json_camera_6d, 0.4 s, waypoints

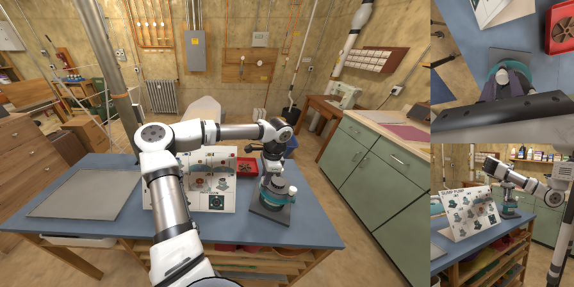R 202 142 581, 1 82 57, 8 -57 82, 26. Base. Camera 629, 0 -82 -57
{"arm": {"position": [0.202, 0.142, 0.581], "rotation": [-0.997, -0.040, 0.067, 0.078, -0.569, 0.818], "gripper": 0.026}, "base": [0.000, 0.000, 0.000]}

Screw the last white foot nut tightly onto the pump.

{"arm": {"position": [0.202, 0.146, 0.583], "rotation": [-0.997, -0.040, 0.068, 0.078, -0.570, 0.818], "gripper": 0.017}, "base": [0.000, 0.000, 0.000]}
